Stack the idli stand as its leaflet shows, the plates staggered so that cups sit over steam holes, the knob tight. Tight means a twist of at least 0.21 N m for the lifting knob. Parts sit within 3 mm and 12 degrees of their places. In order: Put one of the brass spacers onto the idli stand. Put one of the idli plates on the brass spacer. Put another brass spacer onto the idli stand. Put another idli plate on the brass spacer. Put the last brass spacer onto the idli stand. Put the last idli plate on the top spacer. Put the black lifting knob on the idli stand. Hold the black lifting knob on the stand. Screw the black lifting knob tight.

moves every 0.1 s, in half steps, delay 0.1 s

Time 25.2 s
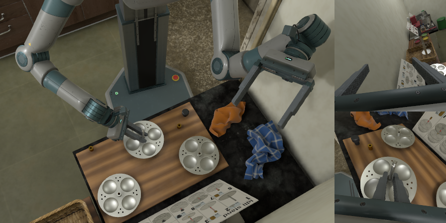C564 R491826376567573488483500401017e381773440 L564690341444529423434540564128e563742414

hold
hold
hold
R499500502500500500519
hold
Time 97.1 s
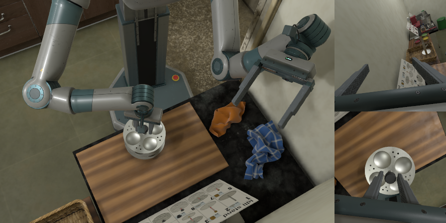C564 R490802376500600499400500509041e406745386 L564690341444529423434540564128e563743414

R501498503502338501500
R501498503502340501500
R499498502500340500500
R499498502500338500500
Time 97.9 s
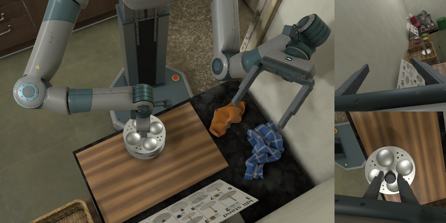C564 R490802376500600499512499401041e405731378 L564690341444529423434540564128e563743414

R501498503500338500500
R501498503500340500500
R501496503500340500500
R501496503502340501500
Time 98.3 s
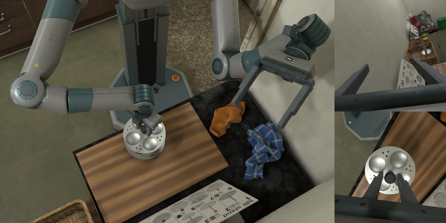C564 R490803376500600499585500447041e406724376 L564690341444529423434540564128e563742414

R501498503502338501500
R501498503500338500500e512460484
R501498503500338500500
R501498503500346500500
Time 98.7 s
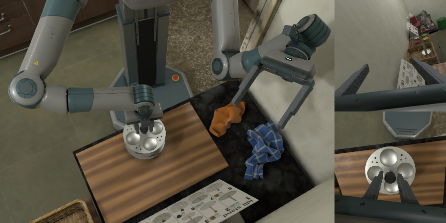C564 R490802376500600500591500542041e407717373 L564690341444529423434540564128e563743414

R501498503499388502500
R499498502499436502500
hold
R501496503500492500500
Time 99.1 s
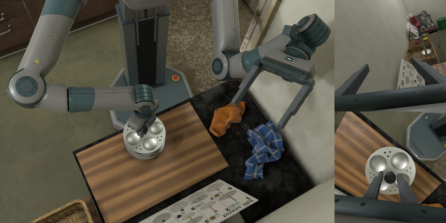C564 R490802376500600500552500586041e408713372 L564690341444529423434540564128e563743414

hold
hold
hold
hold
R501500503500548500460
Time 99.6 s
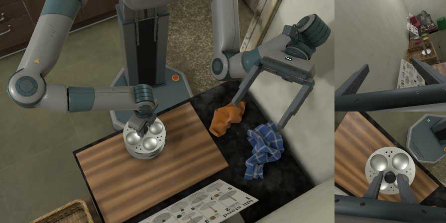C564 R490802376500600500550500587041e408713371 L564690341444529423434540564128e563743414

R501502503500598500500
R501502503500638500500
R501502503500652500500
R501504503500658500500
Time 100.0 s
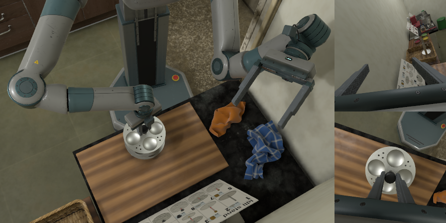C564 R490802376500600500585500552030e407716372 L564690341444529423434540564128e563743414

R501504503500660500500e498536513
R501504503500660500500
R501504503500660500500
R501504503500660500500
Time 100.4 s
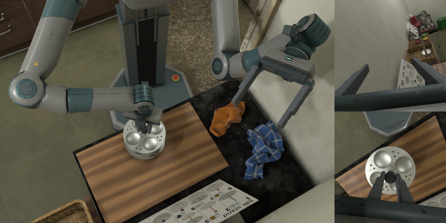C564 R490802376500600500595500469030e406722375 L564690341444529423434540564128e563743414

R501504503500660500500
R501504503500660500500
R501504503500660500500
R501504503500660500500
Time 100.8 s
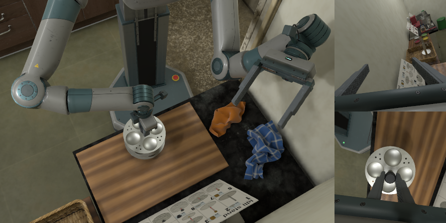C564 R490802376500600500526500404030e405730378 L564690341444529423434540564128e563743414

R501504503500660500500
R501504503500660500500
R501504503500660500500e504542520
R501504503500660500500
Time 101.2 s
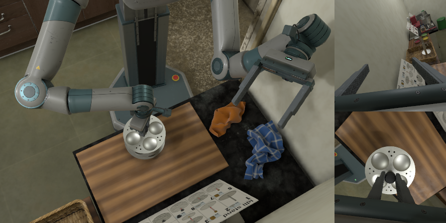C564 R490802376500600500443500418030e405737381 L564690341444529423434540564128e563743414

R501504503500660500500
R501504503500660500500
R501504503500652500500
R501504503500612500500
